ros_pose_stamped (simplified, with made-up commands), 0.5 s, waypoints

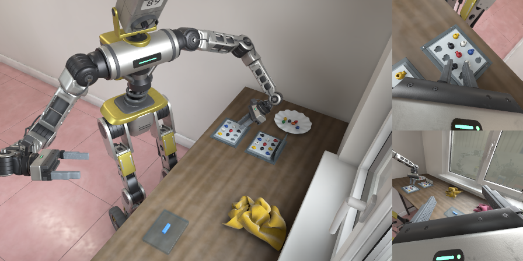R 355 -376 1095, 54 84 -7, 80 -48 36, 110. L 250 417 791, -35 -59 -73, -86 50 1, 24. Base. Camera 1052 -510 1821, -58 47 -67, 60 80 4
right_pose: {position: {x: 0.3550, y: -0.3762, z: 1.0947}, orientation: {x: -0.567, y: -0.462, z: -0.648, w: 0.214}}
right_gripper: {position: 0.1100}
left_pose: {position: {x: 0.2504, y: 0.4165, z: 0.7914}, orientation: {x: 0.464, y: -0.806, z: 0.181, w: 0.319}}
left_gripper: {position: 0.0239}
base: {forward: 0.0000, left: 0.0000, turn_left: 0.000}

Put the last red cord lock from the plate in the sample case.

right_pose: {position: {x: 0.3550, y: -0.3760, z: 1.0945}, orientation: {x: -0.567, y: -0.462, z: -0.648, w: 0.214}}
left_pose: {position: {x: 0.2635, y: 0.4852, z: 0.7959}, orientation: {x: 0.674, y: -0.634, z: 0.276, w: 0.260}}
base: {forward: -0.0003, left: 0.0001, turn_left: 0.000}
